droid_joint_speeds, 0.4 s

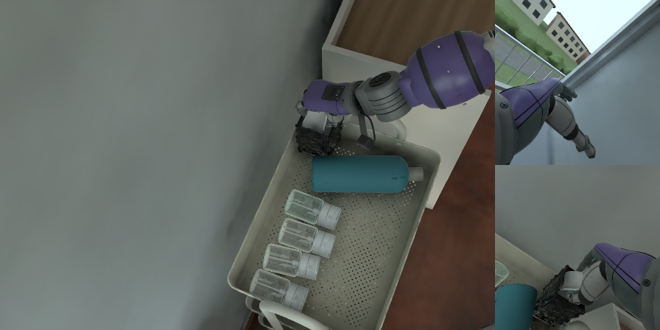R joints -32 56 23 93 13 -38 67, 272 -628 852, 7 -17 -98, 68 -72 17, 24, tips 15 20 124, 15 74 125, 7 44 74, -10 40 66. L joints 46 -14 -15 131 -9 -85 87, 515 15 1304, 65 -74 -15, -74 -67 7, 96, tips 15 12 123, 21 -106 124, 4 -106 125, -13 -107 122. Torso joints 516. Camera 483 -109 1979, -3 -39 -92, -92 37 -12

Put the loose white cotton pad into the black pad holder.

[-0.06, 0.01, 0.07, 0.05, 0.03, -0.03, -0.01, 0.66, 0.000, -0.010, 0.000, -0.002, 0.013, 0.000, 0.000, 0.000, 0.000, 0.000, 0.000, 0.000, 0.00, 0.00, 0.00, 0.00, 0.00, 0.00, 0.00, 0.00, 0.000, 0.000, 0.000, 0.000, 0.000, 0.000, 0.000, 0.000, 0.000, 0.000, 0.000, 0.000, 0.000]
